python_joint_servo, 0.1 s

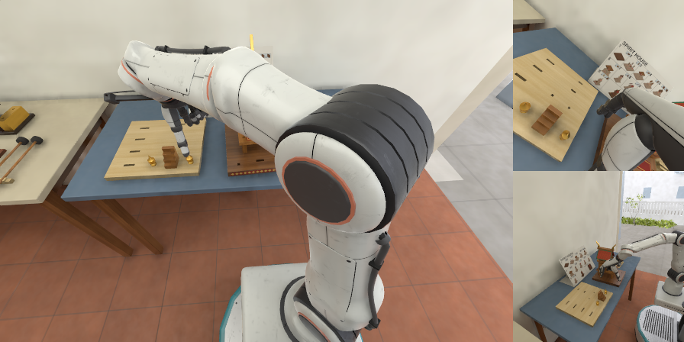R joints -42 9 94 -48 66 35, 557 338 160, -6 -7 -100, 100 0 -6, 136, tips 21 -16 175, 33 143 179, 9 149 178, -14 57 94, -30 56 84. Torso joints 354. Base. Head -4 51. Camera 17 152 615, 63 -4 -78, -7 -100 0
arm.servo_j([-0.725, 0.163, 1.642, -0.833, 1.145, 0.609])
arm.gripper.move(0.136)
arm.move_thumb(0.021, -0.016, 0.175)
arm.move_index(0.033, 0.143, 0.179)
arm.move_middle(0.009, 0.149, 0.178)
arm.move_ring(-0.014, 0.057, 0.094)
arm.move_little(-0.030, 0.056, 0.084)
torso.move(0.354)
base.move(0.000, 0.000, 0.000)
head.move(-0.069, 0.889)

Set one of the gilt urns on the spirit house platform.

arm.servo_j([-0.741, 0.200, 1.613, -0.807, 1.109, 0.589])
arm.gripper.move(0.127)
arm.move_thumb(0.021, -0.006, 0.176)
arm.move_index(0.033, 0.137, 0.178)
arm.move_middle(0.009, 0.138, 0.178)
arm.move_ring(-0.014, 0.057, 0.093)
arm.move_little(-0.030, 0.055, 0.084)
